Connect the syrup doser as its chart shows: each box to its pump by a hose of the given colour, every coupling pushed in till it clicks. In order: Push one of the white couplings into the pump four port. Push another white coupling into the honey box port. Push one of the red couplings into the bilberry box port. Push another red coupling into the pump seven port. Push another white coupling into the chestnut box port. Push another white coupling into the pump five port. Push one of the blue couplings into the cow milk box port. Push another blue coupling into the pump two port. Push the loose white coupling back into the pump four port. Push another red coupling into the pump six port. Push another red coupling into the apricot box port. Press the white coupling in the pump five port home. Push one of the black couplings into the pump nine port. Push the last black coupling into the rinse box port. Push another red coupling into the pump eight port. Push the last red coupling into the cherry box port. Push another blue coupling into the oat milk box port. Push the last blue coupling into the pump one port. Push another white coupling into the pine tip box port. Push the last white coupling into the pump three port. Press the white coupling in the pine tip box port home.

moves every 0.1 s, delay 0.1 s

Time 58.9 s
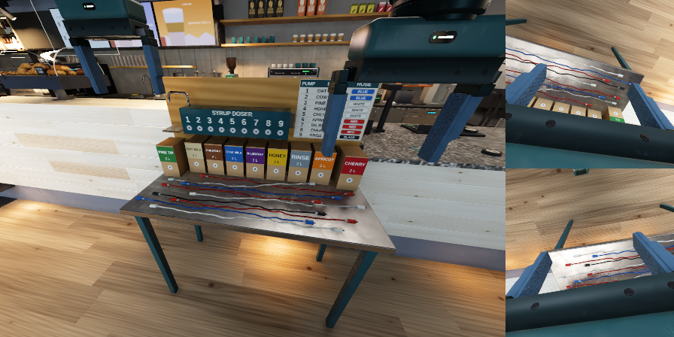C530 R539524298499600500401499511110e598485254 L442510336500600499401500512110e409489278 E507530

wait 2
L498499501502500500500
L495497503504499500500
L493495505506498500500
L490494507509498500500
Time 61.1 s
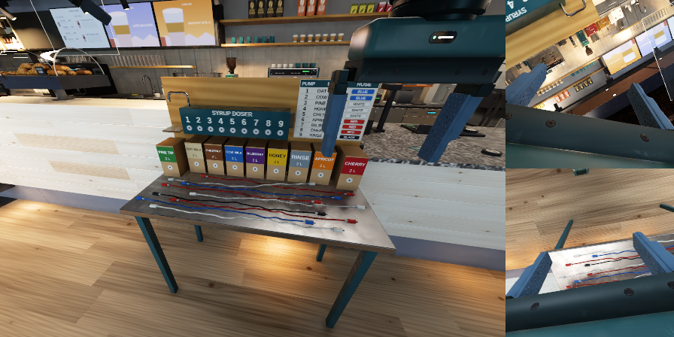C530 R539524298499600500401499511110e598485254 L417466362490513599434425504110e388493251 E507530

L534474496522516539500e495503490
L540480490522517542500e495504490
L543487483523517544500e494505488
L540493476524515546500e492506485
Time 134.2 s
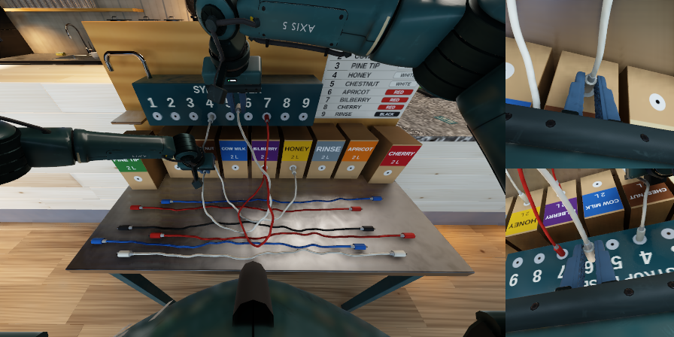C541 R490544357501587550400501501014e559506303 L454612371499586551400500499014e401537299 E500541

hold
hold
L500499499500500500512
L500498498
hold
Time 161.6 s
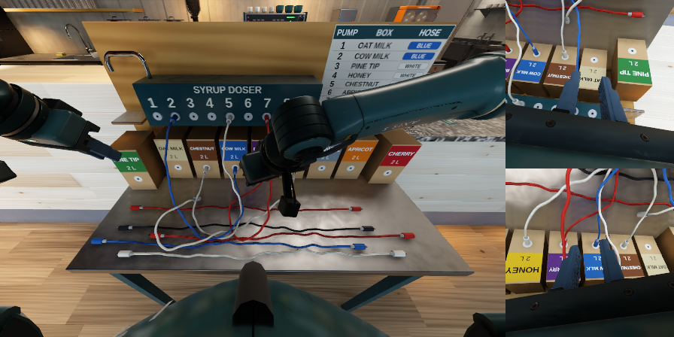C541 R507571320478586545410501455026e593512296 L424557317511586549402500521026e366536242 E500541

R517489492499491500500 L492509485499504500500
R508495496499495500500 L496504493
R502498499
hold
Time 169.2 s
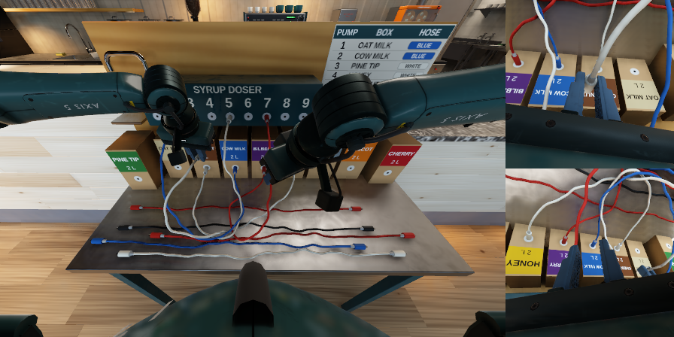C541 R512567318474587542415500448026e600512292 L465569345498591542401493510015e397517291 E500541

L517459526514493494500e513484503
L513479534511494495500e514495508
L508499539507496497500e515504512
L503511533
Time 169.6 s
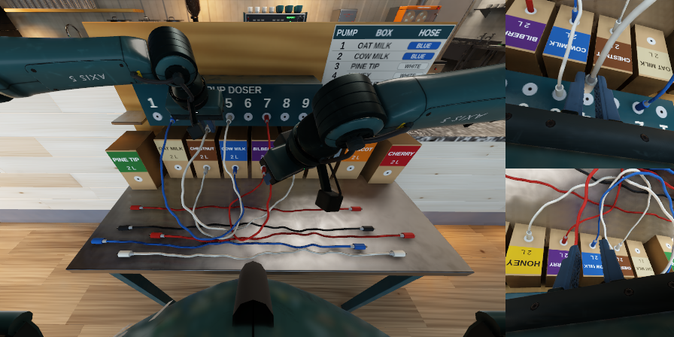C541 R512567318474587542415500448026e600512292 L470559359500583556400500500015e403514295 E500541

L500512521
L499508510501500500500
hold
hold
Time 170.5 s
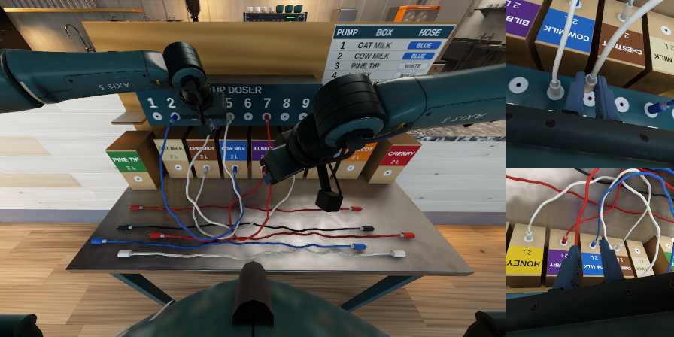C541 R512567318474587542415500448026e600512292 L468562368500581558400500500015e405517297 E500541

L494499516502499500500
L497500514
L499500511
L500500509
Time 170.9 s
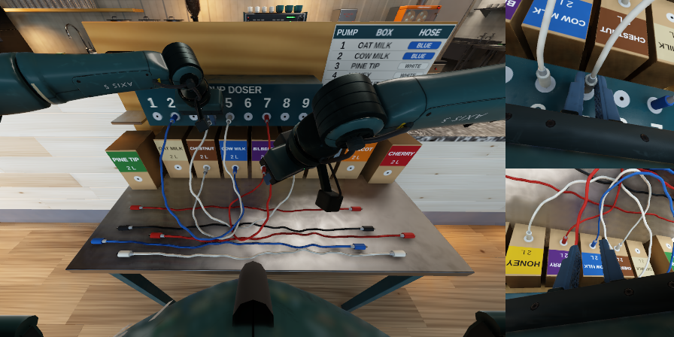C541 R512567318474587542415500448026e600512292 L467562374499581559400500499015e406518298 E500541

L500500509
L500501511
L500501512
L500501511
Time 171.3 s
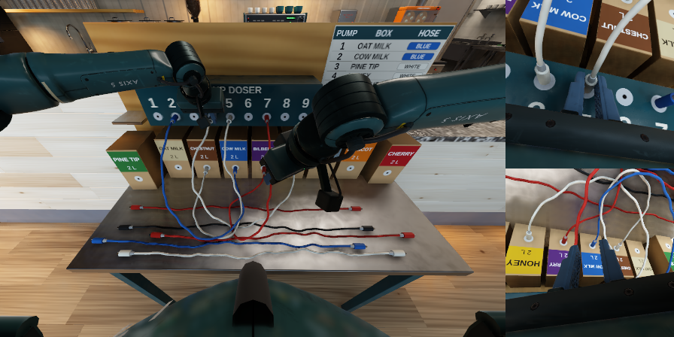C541 R512567318474587543415500448026e600513293 L467562377499581558400500499015e408519300 E500541

hold
hold
L500501502
L500501498
L500500497
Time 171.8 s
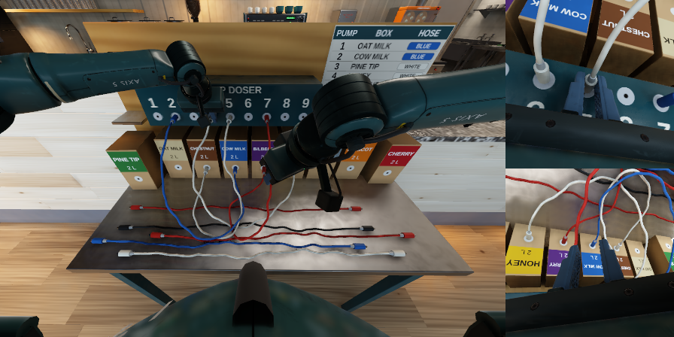C541 R512567318474587542415500448026e600512292 L467562377499581559400500499015e407519299 E500541

hold
hold
L500499499500500500500
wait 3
L500500500
hold
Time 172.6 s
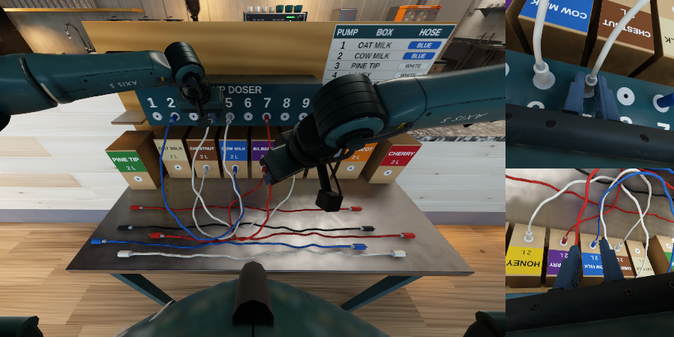C541 R512567318474587542415500448026e600512292 L467562376499580560400500499015e407519298 E500541

hold
hold
L500500499500500500511
hold
L500500498
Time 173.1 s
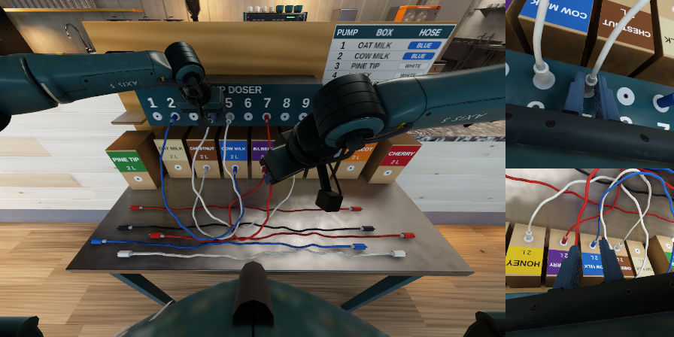C541 R512567318474587542415500448026e600512292 L467562376499580560400500499022e407519298 E500541

hold
L500500500499500500500
hold
L500500501
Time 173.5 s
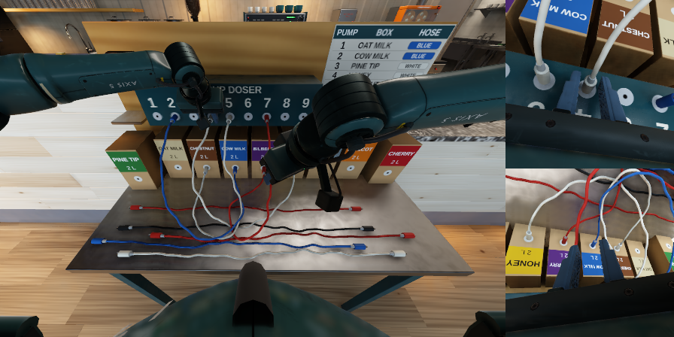C541 R512567318474587542415500448026e600512292 L467562376499581559400500499026e407519298 E500541

hold
hold
R501501500 L500499499
R505503502500504500500 L500491494
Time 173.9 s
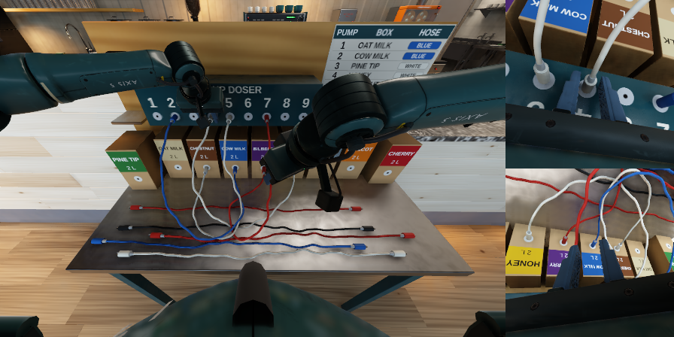C541 R512567318474587542415500448026e600513292 L467562376499581559400500499026e407518298 E500541

R511505504500509500500 L499482487500499500500
R517507506500514500500 L495481477500497500500
R521509507500517500500 L492485467500494499500
R522510507500518500500 L488492459500491499500
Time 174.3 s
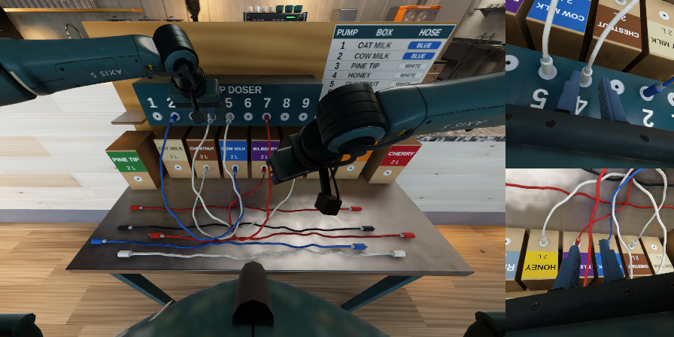C541 R519571320483587546406500465026e602514291 L465555366497581559400500494026e403515294 E500541

R523511507500519500500 L484497453499489499500
R523511507500519499500 L481501451499487499500
R522510507501519499500 L479503453499486499500e483494482
R523511507501519500500 L477506457498484499500
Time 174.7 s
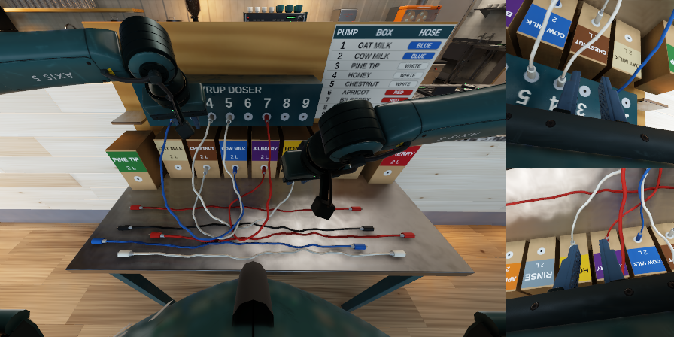C541 R529575323497587550400500494026e604515291 L457554346487581558403502476026e394512286 E500541

R524511507500519500500e503501498 L474509463498483499500
R523511507500519500500 L473512473498482499500
R522510507500519499500 L472514480498482499500
R523511506500519499500 L473516485498482499500
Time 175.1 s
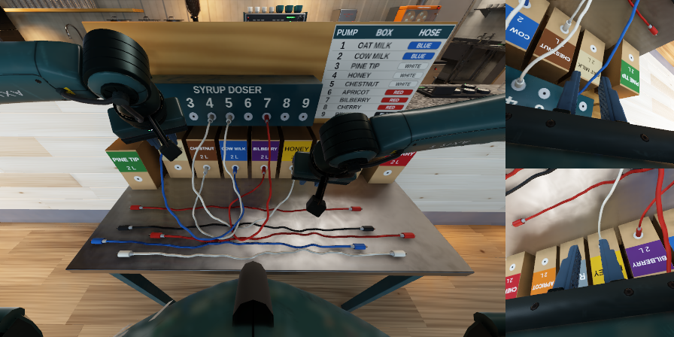C541 R539580327511587548403500523026e605517290 L445559333474582551413503452026e388513281 E500541

R524511506500519500500 L473516488498482499500
R523511506500518500500 L473515489498482499500
R523511506500518500500 L472516489499482499500
R522510506500519500500 L473516489499482499500e491506491
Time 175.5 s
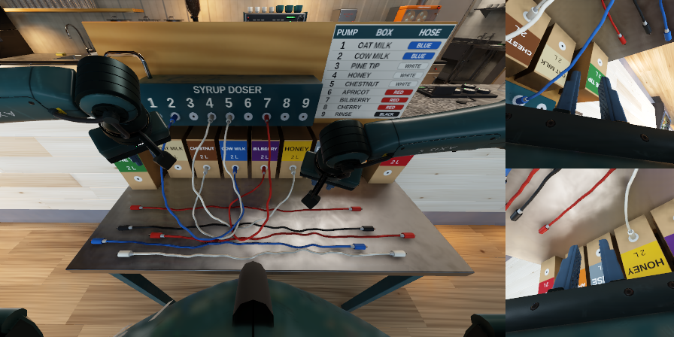C541 R549585329524587543413500549026e607520290 L433566327463584540429503430026e383518278 E500541

R522510505500519500500 L474515488498482499500
R523511505500518499500 L474514488498482500500
R523511505500519499500 L473515488499482499500
R522511505500519500500 L473516489499483499500
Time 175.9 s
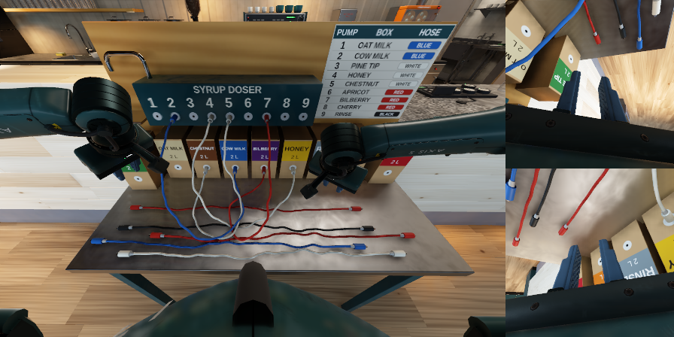C541 R559590332536587534431500572026e608523290 L421573322455585527451502413026e379521273 E500541

R522511505500519500500 L474518490499483499500
R522511505501519500500e501504500 L473525495499482500500
R522511505501518500500 L473532501499483500500
R522510505500518499500 L476539509499487499500
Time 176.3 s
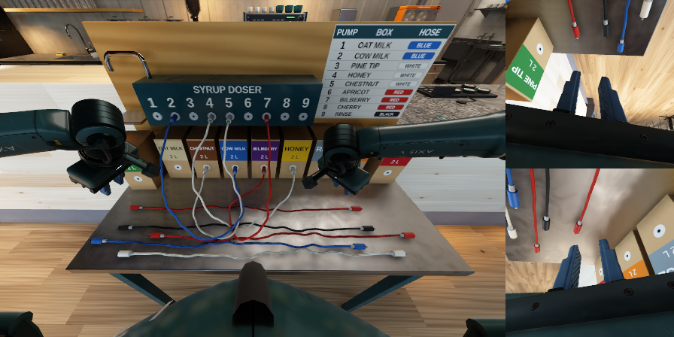C541 R569594334544587523455500589026e609525290 L410583320451586513476501403026e376527270 E500541

R522512504500519499500 L481542516499491499500
R523517504500519500500 L485543521500494500500e506509513
R525523504500518500500 L488543524500496500500
R527530504500517500500 L490541524500497500500
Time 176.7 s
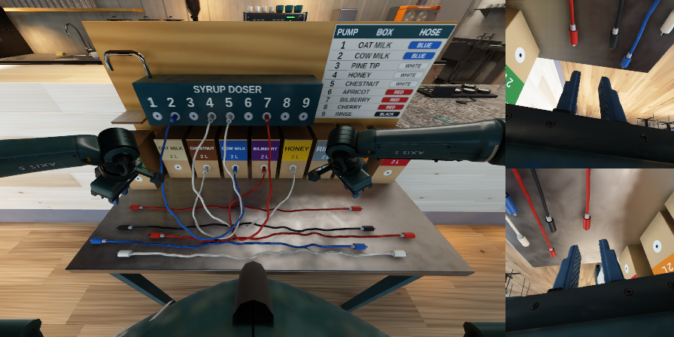C541 R579602336549587509482500598026e610530290 L402602329450586506487500401026e378532275 E500541

R527535503500516500500 L490539522500498500500
R522531501501512500500 L492530517500498500500
R514522500501507500500 L495520512
R507511500500503500500 L499510506501500499500
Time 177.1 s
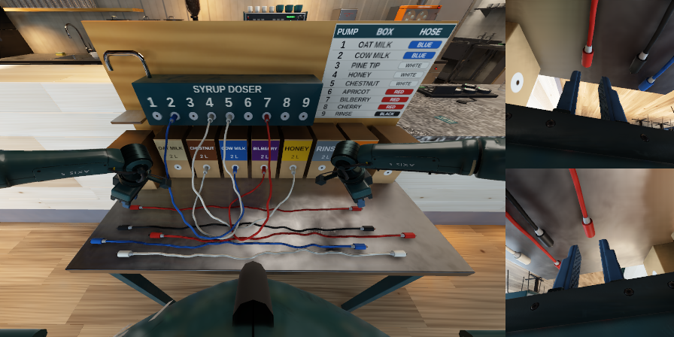C541 R588615337549587499501500600026e611537290 L399616336450586504491499400026e382537281 E500541

L500503502
hold
hold
hold
R499506501 L501504500500497500500
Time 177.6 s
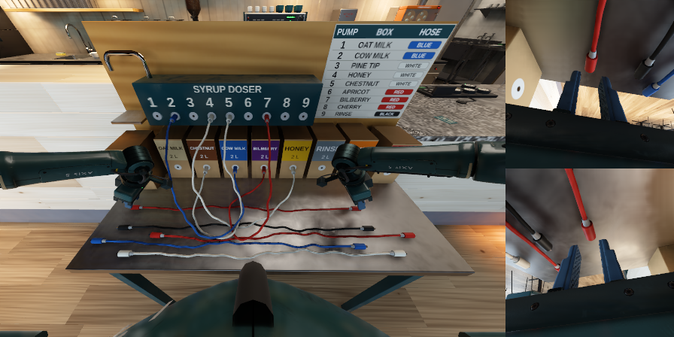C541 R589616337550587499501500600026e611537290 L399616337450587505491500400026e382538282 E500541

R498513502501499500500 L501510501500494500500
R498516502 L501514501500495500500
R499514500500499500500 L501515501500496500500
R500512500 L500514500
